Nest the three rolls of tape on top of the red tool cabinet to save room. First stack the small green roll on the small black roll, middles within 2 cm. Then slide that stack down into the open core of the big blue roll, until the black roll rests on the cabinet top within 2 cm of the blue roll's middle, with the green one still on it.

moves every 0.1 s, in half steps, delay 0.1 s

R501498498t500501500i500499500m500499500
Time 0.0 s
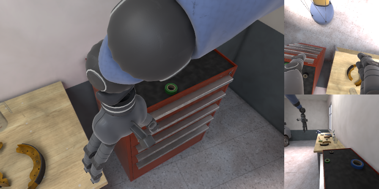C551 R490616304499600500421499438152t500408677i515590678m485590678e592489334

R505502508t500509500i500491500m500491500
R512508522t500512500i500488500m500488500
R520516543t500511499i500489499m500489499
R529522560500502500500t500508499i500490499m500490499
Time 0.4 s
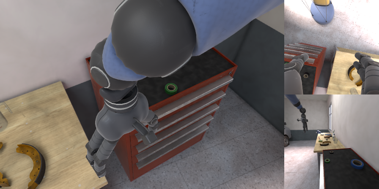C551 R491617307499600500421499438139t500418677i515580679m485580679e593489335

R534528575t500507500i500489500m500489500e527512545
R538530587500502500500t500506500i500488500m500488500e530512547
R542534592500502500500t500506500i500488500m500488500e532516550
R542534596502504501500t500507500i500488500m500488500
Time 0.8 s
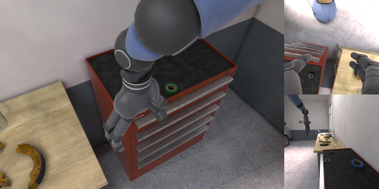C551 R500625327500600499420499439114t500428677i515564678m485564678e601492348

R542536596t500508500i500488500m500488500
R542536596501502498500t500508500i500495500m500495500e530522547
R541536593501502498500t500509500i500495500m500495500e528520543
R539534592t500509500i500497500m500497500e531528549
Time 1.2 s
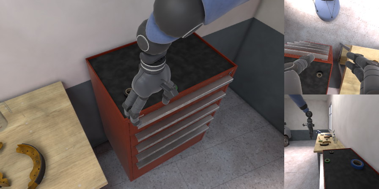C551 R509633349500600499419499441095t500438677i515555678m485555678e609496358

R541536593502502501500t500509500e538550568
R540536595502504501500t500504500i500494500m500494500e541570582
R543538595t500501500i500499500m500499500e538568575
R541542593501502498500t500504500i500496500m500496500e538570568
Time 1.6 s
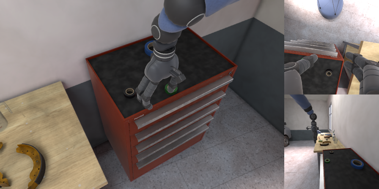C551 R518641370499600499418499442083t500445677i515550678m485550678e619507374

R539544590501502498500t500502500i500501500m500501500e535570562
R537546589503504499500e531564552
R537548589i500502500m500502500e534568552
R538554587e532568548
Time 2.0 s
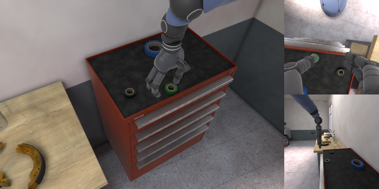C551 R525650387500600500417500444081t500447677i515550678m485550678e625517383

R536554583500502500500e530574547
R533554577e526574542
R530552566503502499500
R523542554503502499500
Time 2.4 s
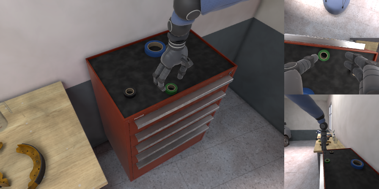C551 R533664407500600499416500445082t500447677i515551678m485551678e634534394

R515530537
R511520523502502501500e506532513
R507510511e507528511
R504502505
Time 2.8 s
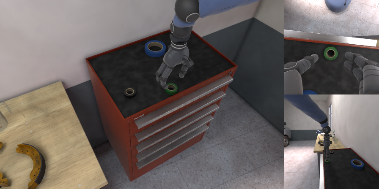C551 R536669413500600500416500446082t500447677i515551678m485551678e635538396

hold
hold
hold
hold
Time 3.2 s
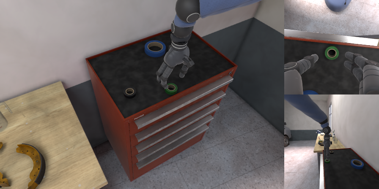C551 R536670414500600500416500446082t500447677i515551678m485551678e636539397

hold
hold
hold
R499496494
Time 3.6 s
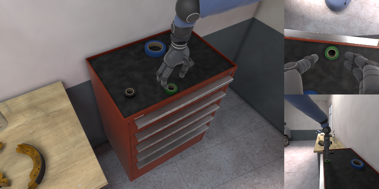C551 R536670414500600500416500446082t500447677i515551678m485551678e636539397

R500494493
hold
hold
hold
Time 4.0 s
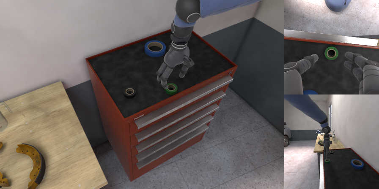C551 R536669413500600500416500446082t500447677i515551678m485551678e636539397

R499512497t500505500i500495500m500495500
R498526499
R500540500t500505500i500495500m500495500
R501544498t500505500i500495500m500495500
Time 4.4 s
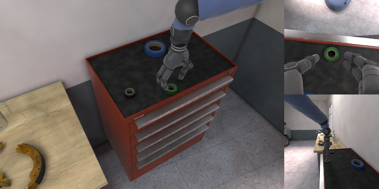C551 R536674414500600500416500446073t500451677i515547678m485547678e635543397

R502542497t500503500i500498500m500498500
R500532496t500511498i500492499m500492499
R500524496t500503500i500497500m500497500
R499514497t500510498i500491499m500491499
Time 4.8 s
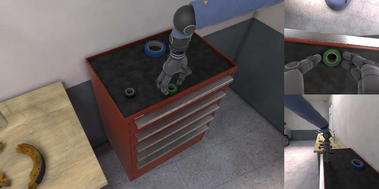C551 R536682413500600500416500446061t500458676i515542678m485542678e634547398

Rt500496501i500502501m500502501
hold
hold
Rt500503500i500497500m500497500
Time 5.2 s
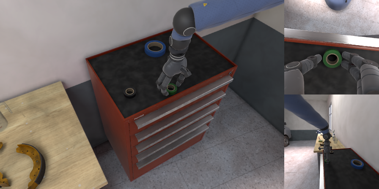C551 R536683414500600500416500446062t500457677i515542678m485542678e634549399

Rt500505500i500494500m500494500
Rt500505500
Rt500505500i500494500m500494500
Rt500505500i500494500m500494500
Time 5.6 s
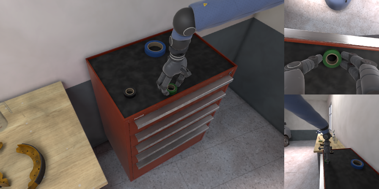C551 R536683414500600500416500446054t500461677i515537679m485537678e634549399

Rt500503499i500498499m500498499
Rt500512497i500491498m500491498
Rt500522493i500484495m500484495
Rt500526491i500480494m500480494
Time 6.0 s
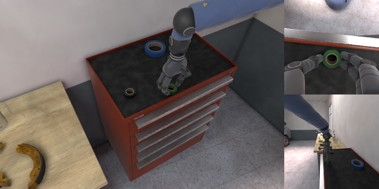C551 R536683414500600500416500446050t500463676i515535678m485535678e634549399

R499488497t500525492e495494497
R499476497t500525493i500480495m500479495
R496458495500498500500
R489444495
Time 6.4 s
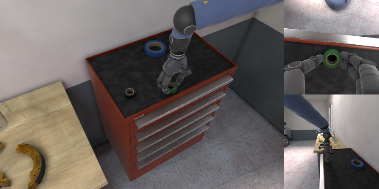C551 R536681414500600500416500446048t500464676i515535678m485535678e634547398

R466442493
R438448490501498498500
R411462488e414492464
R398478486500498500500
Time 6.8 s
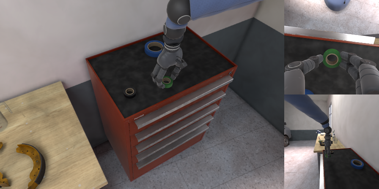C551 R527670413500600500417500445048t500464676i515535678m485535678e629542395

R395488487500496500500
R397490488
R400490487
R409492488502498501500e404526446
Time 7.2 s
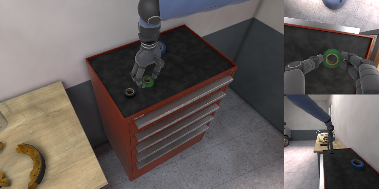C551 R505667411500600499418500443048t500464676i515535678m485535678e608544386

R422490489e417522448
R436492489e430522454
R456494492e448522466
R469496493502498501500
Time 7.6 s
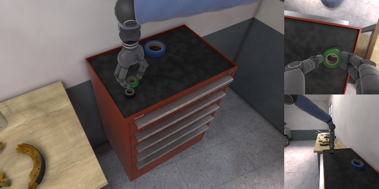C551 R488666409500600500418500442048t500464676i515535678m485535678e590548374

R483496497
hold
hold
hold
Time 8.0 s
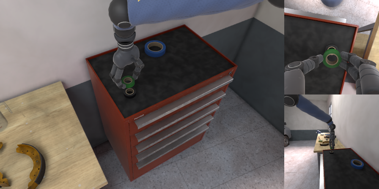C551 R486666409500600500419500442048t500464676i515535678m485535678e587548373

hold
R500496496
hold
R502508497
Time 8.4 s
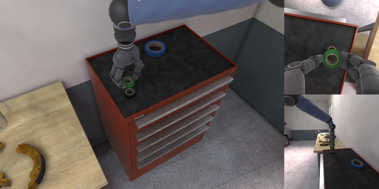C551 R486666409500600500419500442048t500464676i515535678m485535678e587548373

R504522493
R505534491
R505538491
R505538491
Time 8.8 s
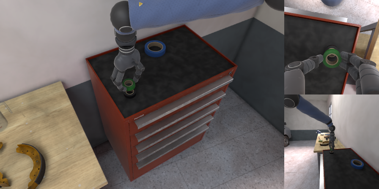C551 R487671408500600500419500442048t500464676i515535678m485535678e588551374

R504534493
R501522494
R500514496
R500506496
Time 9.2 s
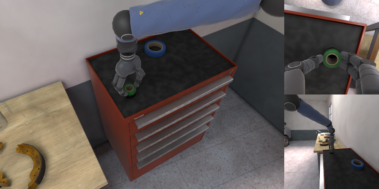C551 R487679408500600500419500442048t500464676i515535678m485535678e588556375

hold
hold
Rt500522494i500483496m500482496
Rt500509498i500493499m500493499
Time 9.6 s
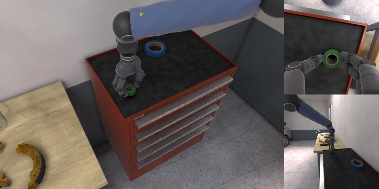C551 R487679407500600500419500442048t500464676i515535678m485535678e588556375

Rt500499500i500501500m500501500
Rt500498500i500502500m500502500
Rt500497500i500503500m500503500
Rt500497500i500504500m500504500
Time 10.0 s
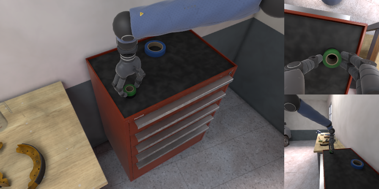C551 R487679407500600500419500442053t500461676i515537678m485537678e588556375

Rt500497500
Ri500503500m500503500
hold
R500504496507500504500
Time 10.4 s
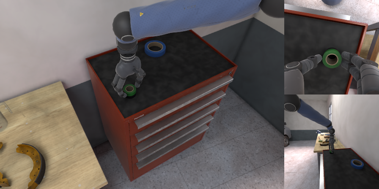C551 R487679408500600500419500442059t500458676i515540678m485540678e588556375

R500514496515500509500
R503520495518500513500
R503520495518500513500
R501512494513500510500
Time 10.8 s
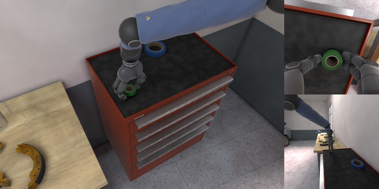C551 R487683407493599510419500442060t500458676i515541678m485541678e593555379

hold
hold
hold
Rt500502501i500499501m500497500
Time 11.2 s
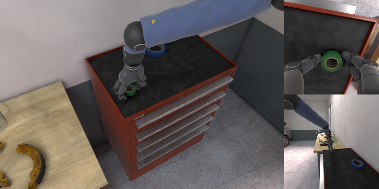C551 R487684407490599514419500442060t500458676i515540678m485541678e596555381

R501500498t500505501i500496501m500495500
Rt500505500m500495500
Rt500506500i500495500m500495500
Rt500501500i500495500m500499500
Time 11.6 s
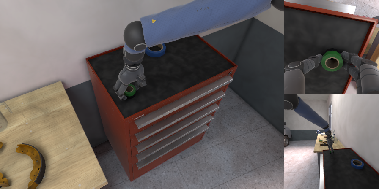C551 R487683407490599513419500442054t500462677i515538678m485537678e596555381

Ri500494500
Rt500508498i500494499m500493499
Rt500519495i500487497m500486497
Rt500528491i500480495m500479495
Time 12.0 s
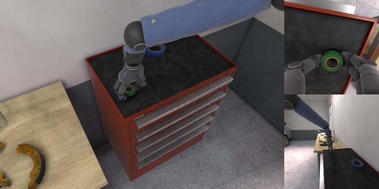C551 R487684407490599513419499442050t500464677i515537678m485536678e596555381

R504492498i500480495m500479494
R504480498i500479495m500478494e494492494
R501458498e498476492
R500440500502500501500
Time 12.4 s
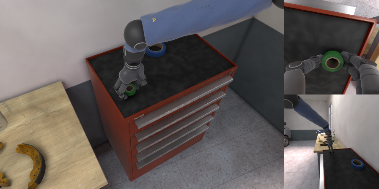C551 R487681407490599514419500442049t500465676i515537678m485536678e596554381

R508432521
R521436546
R531456576
R538482591502500501500
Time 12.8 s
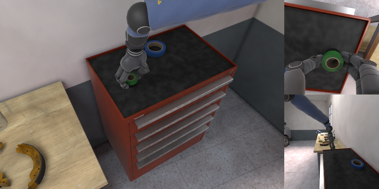C551 R491668417489598514419500442049t500465676i515537678m485536678e602546383

R541498601e525530525
R541498601e521534523
R541498601503500499500
R541496601504500500500
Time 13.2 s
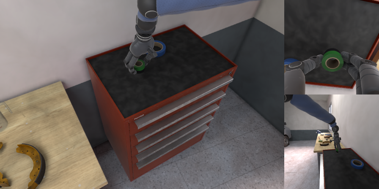C551 R499668436489598515419500442049t500465676i515537678m485535678e607549387

R541496601e514542516
R543498602503500502500e507550516
R543500602
R541498601
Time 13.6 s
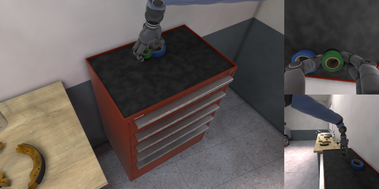C551 R508668459488598516419500441049t500465676i515537678m485535678e611555390

R538498594e480558497
R537496589503502502500
R535500576
R526496561
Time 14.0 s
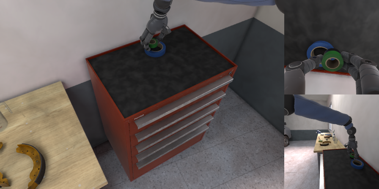C551 R517669481487598516419499442049t500465676i515537678m485535678e608565390

R519498542
R512496526
R508496510503500499500
hold
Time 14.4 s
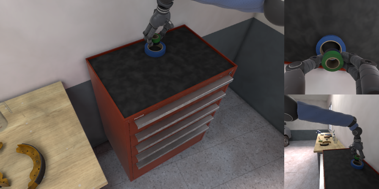C551 R520669489487598517419499442049t500465676i515537678m485535678e603570388

R505496496503500499500
hold
hold
hold
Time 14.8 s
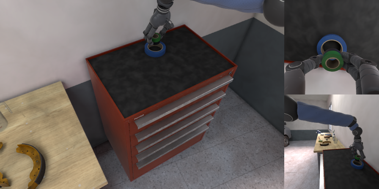C551 R520668489487598518419500442049t500465676i515537678m485535678e602570388

hold
R505498491
R507498488
hold
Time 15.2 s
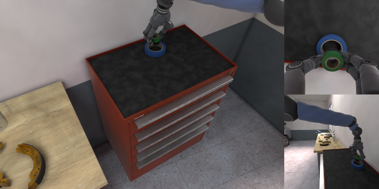C551 R520669489488598518419500442049t500465676i515537678m485535678e604570388

hold
hold
R508510491
R511524490
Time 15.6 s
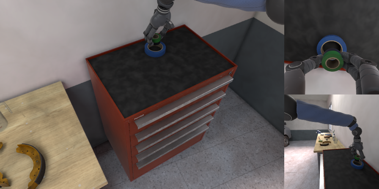C551 R520669488487598518419500442049t500465676i515537678m485535678e604569389

R512530491
R508528491
R506520494
R503512492
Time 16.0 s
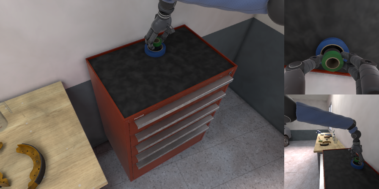C551 R522675488488598518419500442049t500465676i515537678m485535678e607571391

hold
hold
R503498495
hold
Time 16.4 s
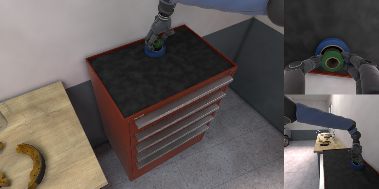C551 R522677488488598518419500442049t500465676i515537678m485535678e607572391

hold
hold
Rt500513497i500489498m500489498
R504496493t500500501i500499500m500499500
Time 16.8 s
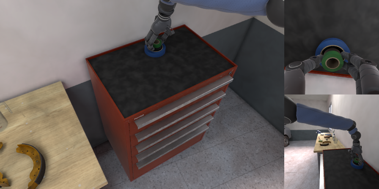C551 R522677488488598518419500442049t500465676i515537678m485535678e607573391

Rt500499500i500501500m500501500
Rt500498500i500503500m500503500
R501496494t500497499i500504500m500504500
R501494494t500494500i500506500m500506500
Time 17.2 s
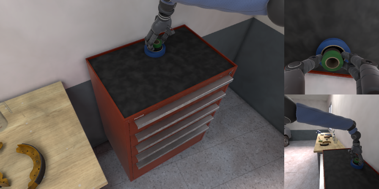C551 R522677488487598518419500442054t500462677i515539678m485538678e607572391

R501484494t500494500
R504468493t500496500m500503500
R505448491i500500499
R510434487i500499500
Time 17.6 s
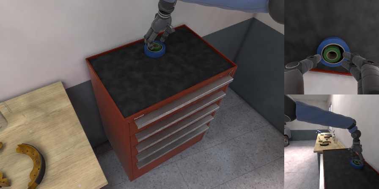C551 R522673488487598518419500442065t500456677i515544678m485543678e608571391

R521424470
R533422454e566432522
R540428447e572434521
R538442446
